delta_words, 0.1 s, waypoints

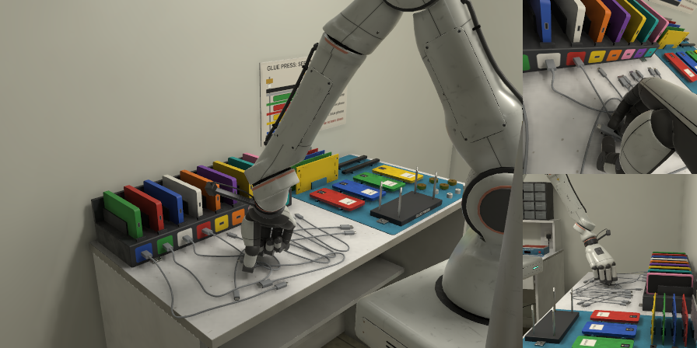R -36 572 977, -20 98 -6, 16 9 98, 3, tips 24 49 155, 25 84 157, 9 62 105, -14 57 94, -30 56 84. Base. Camera 572, -1 34 94, 100 2 0

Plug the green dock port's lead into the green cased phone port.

R down 1 close 1t501501500i500501500m500500500r500500500l499501499 B501499500
